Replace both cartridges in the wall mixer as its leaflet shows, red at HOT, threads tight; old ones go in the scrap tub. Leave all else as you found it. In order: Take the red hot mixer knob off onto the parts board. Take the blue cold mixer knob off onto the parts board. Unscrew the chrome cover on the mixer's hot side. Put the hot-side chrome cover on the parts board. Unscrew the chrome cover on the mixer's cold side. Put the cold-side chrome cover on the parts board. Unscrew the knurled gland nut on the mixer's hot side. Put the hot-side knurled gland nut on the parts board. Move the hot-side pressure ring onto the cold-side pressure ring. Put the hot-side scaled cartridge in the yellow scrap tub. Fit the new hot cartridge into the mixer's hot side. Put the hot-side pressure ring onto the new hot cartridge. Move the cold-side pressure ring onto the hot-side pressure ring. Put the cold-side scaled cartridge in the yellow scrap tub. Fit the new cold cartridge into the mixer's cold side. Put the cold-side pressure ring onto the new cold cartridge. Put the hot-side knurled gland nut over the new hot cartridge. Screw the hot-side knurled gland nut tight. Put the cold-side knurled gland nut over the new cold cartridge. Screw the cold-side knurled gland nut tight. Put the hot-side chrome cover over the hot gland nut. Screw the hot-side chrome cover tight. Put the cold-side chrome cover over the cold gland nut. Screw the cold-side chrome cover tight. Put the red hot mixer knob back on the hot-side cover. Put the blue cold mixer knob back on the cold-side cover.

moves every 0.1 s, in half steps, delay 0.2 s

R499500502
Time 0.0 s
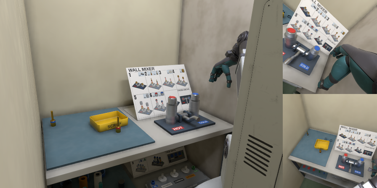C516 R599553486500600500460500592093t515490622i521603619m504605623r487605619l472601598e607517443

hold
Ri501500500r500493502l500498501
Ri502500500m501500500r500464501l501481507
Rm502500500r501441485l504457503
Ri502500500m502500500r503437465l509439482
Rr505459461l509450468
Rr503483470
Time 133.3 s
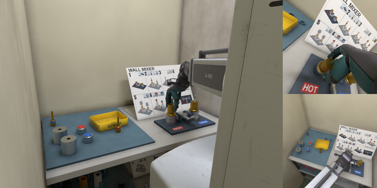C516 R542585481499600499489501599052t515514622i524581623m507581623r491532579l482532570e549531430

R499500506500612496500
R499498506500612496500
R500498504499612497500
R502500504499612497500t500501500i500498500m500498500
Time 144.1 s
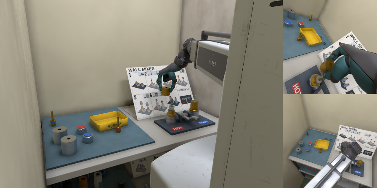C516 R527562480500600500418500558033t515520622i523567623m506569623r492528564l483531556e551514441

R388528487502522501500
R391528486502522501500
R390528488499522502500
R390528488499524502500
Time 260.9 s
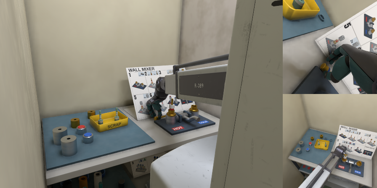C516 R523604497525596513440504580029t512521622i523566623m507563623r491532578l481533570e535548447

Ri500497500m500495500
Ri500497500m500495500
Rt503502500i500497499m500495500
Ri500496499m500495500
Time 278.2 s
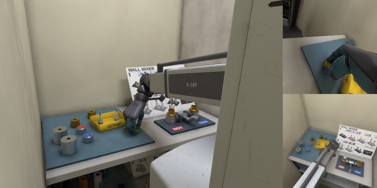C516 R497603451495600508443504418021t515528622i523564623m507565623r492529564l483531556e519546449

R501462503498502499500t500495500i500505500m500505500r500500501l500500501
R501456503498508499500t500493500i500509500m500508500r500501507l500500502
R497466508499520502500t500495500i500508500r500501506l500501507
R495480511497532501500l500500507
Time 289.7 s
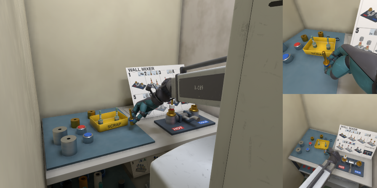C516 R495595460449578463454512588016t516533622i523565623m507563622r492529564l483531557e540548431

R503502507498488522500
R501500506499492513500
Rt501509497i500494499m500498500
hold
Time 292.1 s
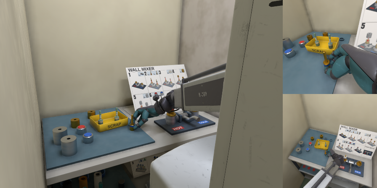C516 R495603461445573459442502581017t517533621i524566623m506563622r492529564l483531557e544560438

R504492505m500502500r500499500l501500500
R509482508t500499500i499502500
R516472512t500495500i499505500m500505500l500500501
R518462516501500498500t499491500i499507499m500508500r500501506l500500505
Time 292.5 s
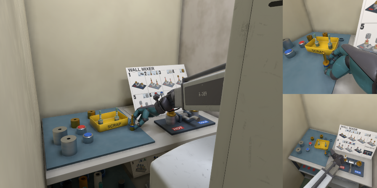C516 R496601462445573459442502581020t516531621i524568623m506565622r492528565l482531556e545558438

R518456516505498496500i500505499l500500509
R514454511510496492500i500502500l500501510
R506452506514492485500r500502507l500501505
R499450502520490479500r500502506
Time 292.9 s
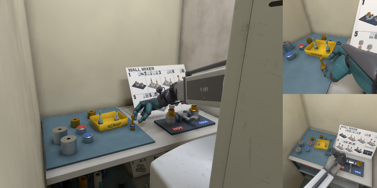C516 R500592465448576461441501581035t515523621i524574623m506572622r492529571l482531564e547550440

R496450500525490475500l500501502
R493454496525488475500r499501503l500501505
R488470493525488475500
R481488488525488475500
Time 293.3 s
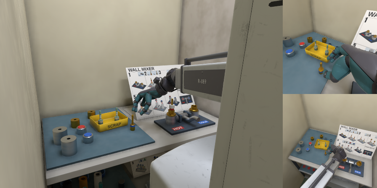C516 R500584465462588470436499577035t515523621i524573623m506573622r492531576l482532566e544539437

R478498486522488476500l500500501
R478500486522490476500t500501501i500497500l500500501
R478498486525490475500t500501500
R479498485525488475500t500506499i500495500m500497500r500499498l501500499
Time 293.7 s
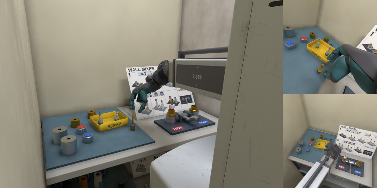C516 R497581463481597483429499571035t515522621i524573623m506573622r491531578l482533570e536532431

R482500487519490481500t500502500i500499500m500498501r500500499l501500501
R488500493513494487500t500504499i500498499m500499500l501500500
R495500497507498493500t500498501i500501500l500500501
Ri500501500l500500501
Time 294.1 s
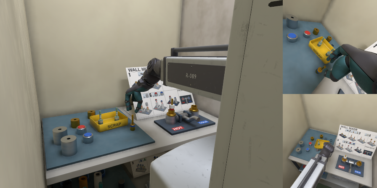C516 R494581460497600498424500565029t515526621i524569623m506571623r491531578l482532570e527529424

hold
hold
R502514504
R502526504
R502536504
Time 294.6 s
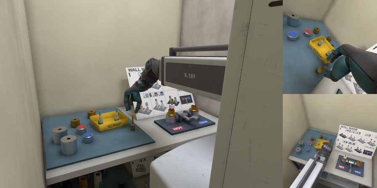C516 R493581460500600500424500565031t515524622i524570623m506571622r491532578l482532570e526529422

R502540501
R502544501
R501546503t500502500i500498500
R501544503t500504500i500496500m500496501
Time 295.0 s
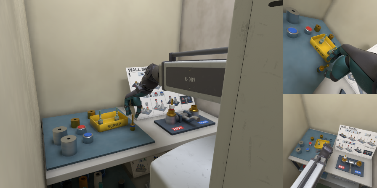C516 R494589460500600500424500565031t515524622i524570623m506571622r491532578l482532570e526536422

R501540503
R500530500m500496500
R500520500t500505499i500497500m500499499
R500512500t500501500i500499500m500499500
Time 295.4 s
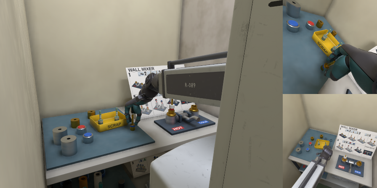C516 R494597461500600500424500565025t515527622i524567623m506568623r491532578l482532570e526542423

R501504503
Ri500501500
Rt500501500i500498500m500499500
Rt500505500i500495499m500495500
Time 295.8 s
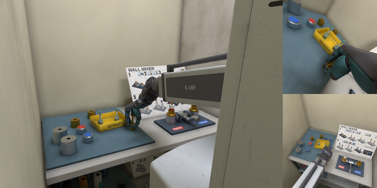C516 R494600460500600500424500565022t515529622i524565623m506567623r491532578l482532570e526544423

Ri500494499m500494500
Rt500502500i500495499m500494500
Rt500504498i499500500m500498499
Rt501510497i499498500m500497498r500499497l501500498
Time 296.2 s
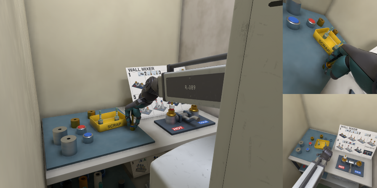C516 R494600460500600500424500565017t515530623i524562623m506563624r491532578l482532570e526544423

Rt501516494i499496499m500495497r501499496l502499496
Ri499494499m500493497
Rt501514495i499492498m499491496r500499496l502499496
Rt501513496r500499496l501499496
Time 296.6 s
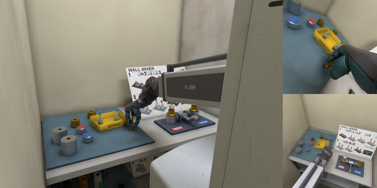C516 R494600460500600500424500565016t515533622i524563623m507564623r492531575l483531567e526544423

R502498501r500499496
R502482501m500492497r500499496l501499496
R501462503i499494498r500499496l501500496
R502438504
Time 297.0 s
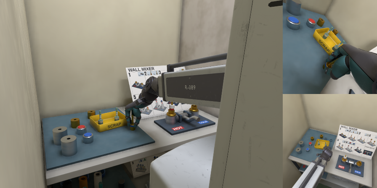C516 R494599460500600500424500565015t515532622i524562623m506563623r492530572l483530563e526544423

R507416504t501514495i499495499r500499496
R518402509r500499496l500501498
R534400517
R555414529r500500496
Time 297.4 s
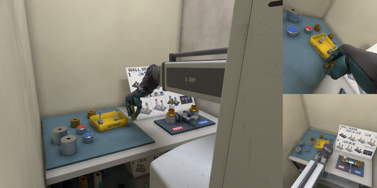C516 R495582461500600500424500565015t515533622i524562623m506564623r492528568l484530558e527529423

R575434539
R591458547
R599476549
R602486552
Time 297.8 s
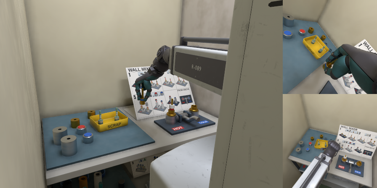C516 R510567468499600500424500565015t515533622i524562623m506564623r492528565l483531557e539518429

R604488553501500498500
R604488553
R604488553
R602488552
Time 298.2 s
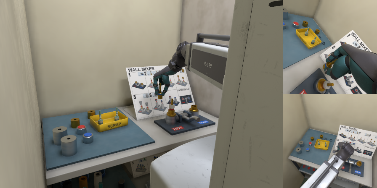C516 R529565477499600500424500565015t515533622i524562623m506564623r492528565l483531557e552516436

R602488552
R602488552
R602490552
R596504550
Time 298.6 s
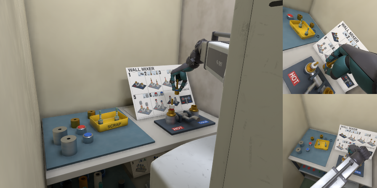C516 R554562489499600500424499565015t515533622i524562623m506564623r492528565l483531557e574513449

R588524545
R568552535
R545572523
R523570512
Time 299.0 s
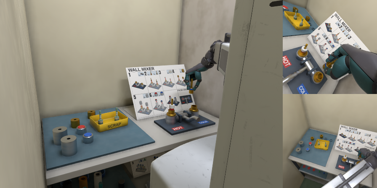C516 R571565497499600500424500565015t515533622i524562623m506564623r492528565l483531557e587514457

R507550504
R502526501
R499508502
hold
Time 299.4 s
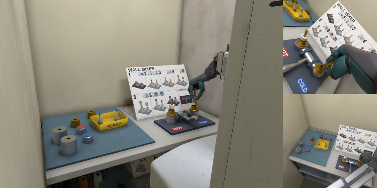C516 R575577499500600500424500565015t515533622i524562623m506564623r492528565l483531557e592525460

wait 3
R497500501
Ri498493498r500501497
R497500501
hold
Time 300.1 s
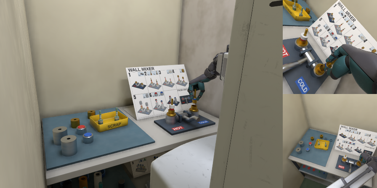C516 R575578499500600500424500565015t515533622i524562623m506564623r492528565l483531557e592526460

hold
R500510500501500503500
R501520498500500504500
R501526498
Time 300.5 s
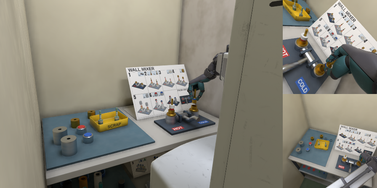C516 R575578499500600500424500565015t515533622i523562622m506564623r492529564l483531557e592527460

R500528500
R500522500
R500516500
R499514502
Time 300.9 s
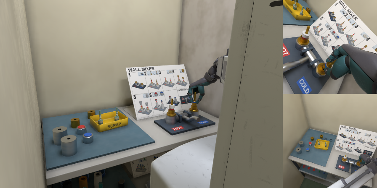C516 R575583499498600500424498565015t515533622i523562622m506564623r492529564l483531557e593531460

R499512502
hold
R500502500
hold
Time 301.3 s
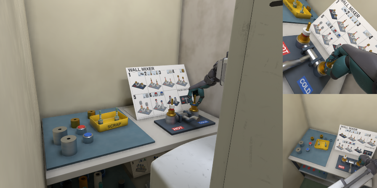C516 R575586499498600500424498565015t515533622i523562622m506564623r492529564l483531557e593534460

hold
Rt500510497i499495499m500494498r499500499
R499498502t500503499i500498500m500498499r500500499l500500501
Rt500499500i500501500m500501500r501500500l501500500
Rr501500500l501500500
Rt500499500i500501500m500501500r500500499l501500500
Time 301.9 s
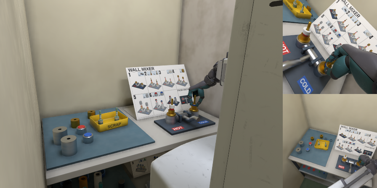C516 R575586499498600500424498565016t515532622i523562623m506564623r492529564l483531557e593534459

R499496502i500502500m500501500r499500500l499500500
R500482500t500497500i500506500m500503500l499500500
R500464500t500493500i500507500m500506500r499500503l500499504
R499440502t500494500m500504500l500500505
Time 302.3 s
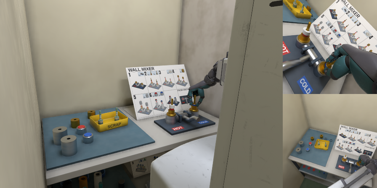C516 R575585499498600500424498565020t515530622i524564623m506566623r493529564l483531556e593532459

R497424501t500501500i500498500m500499500r499501509l500501507
R492426497t500499500i500501500m501500500l500501505
R484440492t500498500i500503500m500503500r500501504l500501508
R458460481t500496500i500504500r500502505l500501508
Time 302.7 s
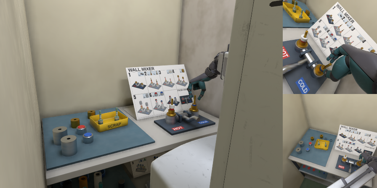C516 R575572498498600500424498565028t515526622i524569623m506569623r492529571l482531562e592520459

R431478467r500501503l500500505
R411496457499500497500i500501499r499501503l500501503
R406506454l500501502
R407512452r500500501
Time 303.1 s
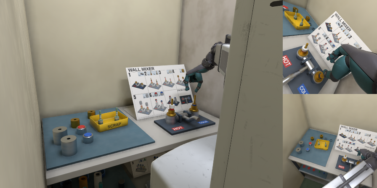C516 R564564493498600500424499565034t515523622i524572624m506573623r492531577l482532569e581516452

R414512456
R434512466500498500500
R454508479
R477504491
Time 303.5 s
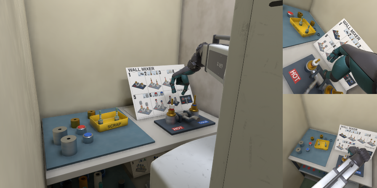C516 R546567484500600500424500565035t515523622i524572623m506573623r491531578l482532570e567517443

hold
hold
hold
hold
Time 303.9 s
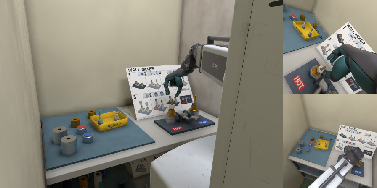C516 R542567482500600500424500564035t515523622i524572623m506573623r492531579l482532570e564518442

R499512502
R499524502
R499536502
R500544500t500502500i500499500m500497500
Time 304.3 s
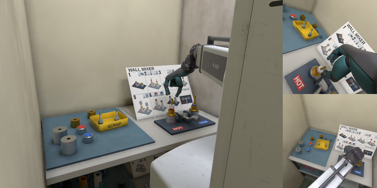C516 R542568482500600500424500564035t515523622i524572623m506573623r492531579l482532570e564518442

R500546500t500504500i500496500m500495500
R502542501
R501532503t500504499i500499500m500498499r500500499
R499522502t500507499i500498500m500497499r500499496l501499497
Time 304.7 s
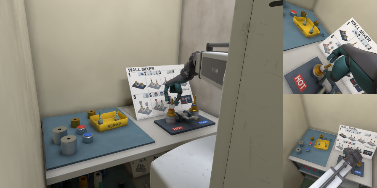C516 R542578481500600500423500564030t515525622i524570623m506570623r492531579l482532570e564527442

R499512502t500501500i500501500m500499500r500500499l500500501
Rt500503499i500498500m500497500r500500498l501500499
Rt500497500i500499500m501501500r500500501l500501502
Rt500501500m501500500
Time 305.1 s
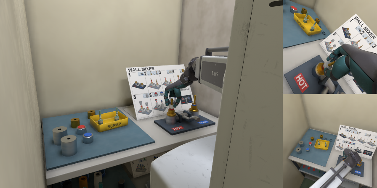C516 R542582482500600500423500564024t515529622i524569623m506567623r492531577l482532569e564530442

Rt500498501i500496500
Ri500496500
Rt499500500
Rt500506498m499497499r500500498l501500499
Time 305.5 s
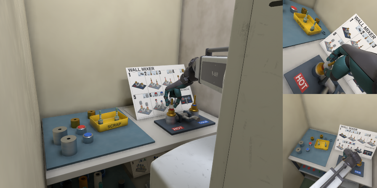C516 R542582482500600500423500564024t515528622i524566623m507568623r492531578l482532570e564530442

Rt500502500m499498500r499500500l500500501
hold
Rt500504499i500498499m500498499r500500499l501500500
Rt500506498i500497499m500497499r501499496l502499496
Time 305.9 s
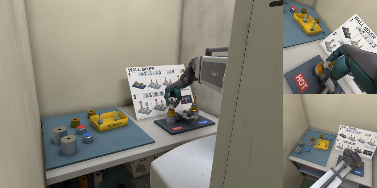C516 R542582482500600500423500564021t515529622i524564623m506567623r491531577l482532570e564530442

Rt500507498i500497500
R499498502m500497499r500499496l501499496
R499484502t500505499i499497500r500499496l501499496
R500468500r500499496
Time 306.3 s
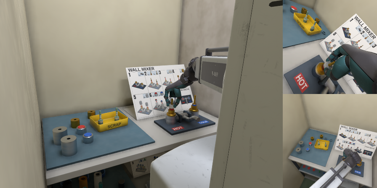C516 R542582482500600500423500564020t515530622i524563623m506566623r492530575l483531567e564530442

R500454500r500499496l501500497
R502448501
R507446507r500500497
R519452512
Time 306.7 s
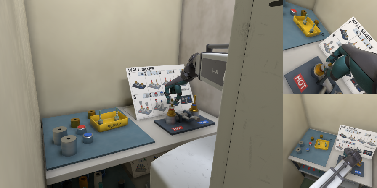C516 R542576481500600500424500564020t515529622i523563623m506566623r492529572l483531563e564525442

R541468525
R566484538r500500497
R585500548
R592510552
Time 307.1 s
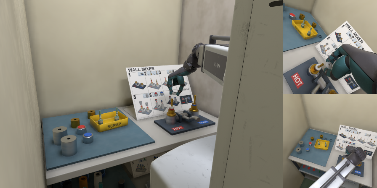C516 R548566485500600500423500564020t515529622i523563623m506566623r492529570l483531562e571516446

R591516551
R582516546
R563512535
R542506524
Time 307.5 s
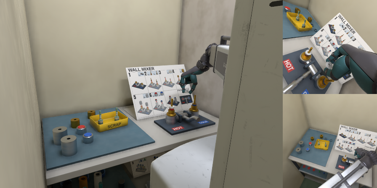C516 R565567494499600500423499564020t515529622i523563623m506566623r492529569l483531561e584518454

R520504513
hold
hold
hold
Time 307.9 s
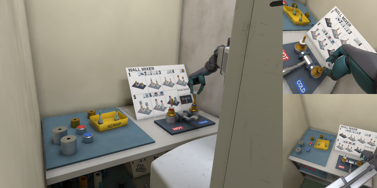C516 R575569499499600500423500564020t515529622i523563623m506566623r492529569l483531561e592519460

R498512499
R499524497
R499534497
R500536500
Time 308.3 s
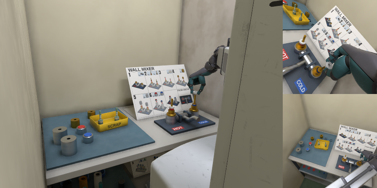C516 R575570499500600500423500564020t515529622i523563623m506566623r492529569l483531561e592520460

R499538502
R499536502
R499530502
R500524500
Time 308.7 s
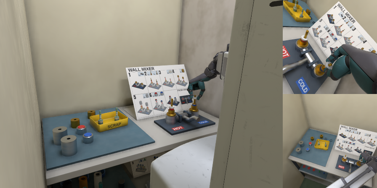C516 R575578498500600500423500564020t515529622i523563623m506566623r492529569l483531561e592526459

R500518500t499506498
R499514502
R499508502
hold
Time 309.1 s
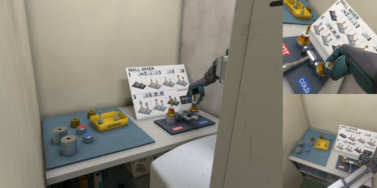C516 R575583498500600500423500564020t514530622i523563623m506566623r492529569l483531561e592531459

hold
Rt500503500i500499500m500499500r500500499l501500500
R499498502t501500500i500499500m500499500r500500501l500500501
Rt500499500i500501500m500501500r499500500l500500501
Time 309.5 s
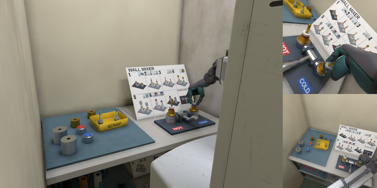C516 R575584498500600500423500564020t514530622i523563623m506566623r492529569l483531561e592532459

Rr500500499l500500501
Rt500499500i500502501m500502500r500500499l500500499
R500498500i500502500m500502500l501500500
R500482500t500495500i500505500m500505500r500501500
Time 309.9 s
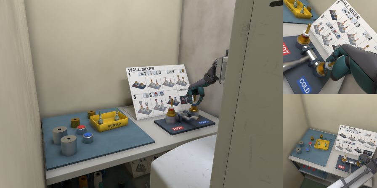C516 R575584499500600500423500564022t514528622i523564623m506567623r492529570l483531562e592531459

R499464502i500509500m500505500r500501503l500500504
R499440502t501496500m500503500r499501506l500500505
R497426501t501501500i500501499m500498500r499501506l500500505
R487430499500498500500t501499500i500502500m500501500l500500504
